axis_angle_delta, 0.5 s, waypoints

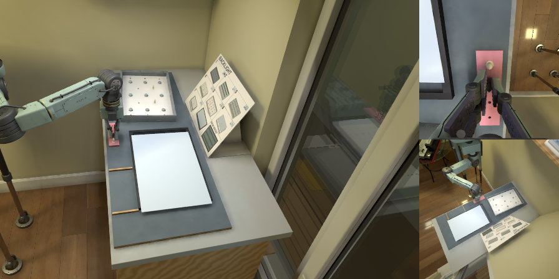R 681 -154 40, 0 0 -100, -100 -7 0, 7. Base. Camera 739 -1239 913, 24 74 -63, 97 -20 13

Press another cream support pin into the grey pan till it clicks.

position: 1.4 4.5 4.5; rotation: 0.12 -0.10 -0.99 1.0; gripper: 0.0
base: 0.0 0.0 0.0
